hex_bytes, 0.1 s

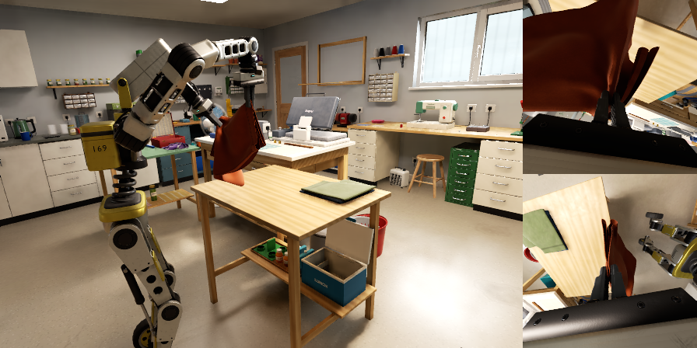R -48 59 1213, -3 99 17, -77 9 -63, 7. L -200 148 1373, 58 76 28, -62 20 76, 7. Base. Camera 549, -1 27 96, 100 5 0

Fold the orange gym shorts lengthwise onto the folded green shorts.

80D85682B800800800EF28598047D77DF864811F2E800800800
